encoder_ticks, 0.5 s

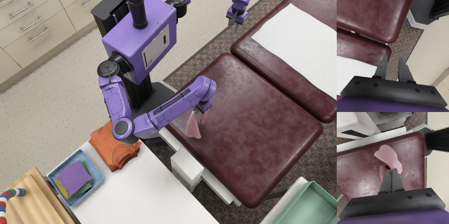R joints 94 40 105 105 -29 -136 41, 454 -128 996, -5 0 -100, -97 22 5, 6. L joints 90 105 102 132 55 123 -105, 329 407 942, 0 0 -100, -100 0 0, 30. Torso joints 672. Base. Camera 654 -547 2024, -26 30 -92, 80 60 -4
3115,2502,3238,3241,1723,499,2514,6,3078,3243,3205,3551,2677,3446,852,30,672,0,0,2048

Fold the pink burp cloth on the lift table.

3046,2390,3211,3097,1655,526,2482,0,3078,3243,3207,3550,2677,3450,850,30,671,0,0,2048
